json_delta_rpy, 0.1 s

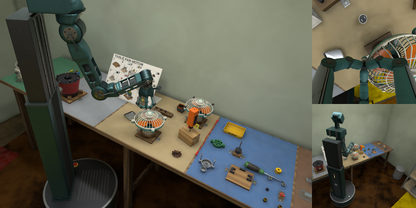R 448 25 931, 2 -11 -99, -13 -99 11, 9, tips 0 -12 136, 12 7 136, -11 6 136. Base. Camera 325 -1122 1747, 13 82 -56, 99 -11 7

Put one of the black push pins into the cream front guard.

{"arm": {"thumb": {"thumb_x": 0.0, "thumb_y": -2.0, "thumb_z": 1.0}, "index": {"index_x": 3.1, "index_y": 2.1, "index_z": 2.0}, "middle": {"middle_x": -3.9, "middle_y": 2.0, "middle_z": 2.0}}}
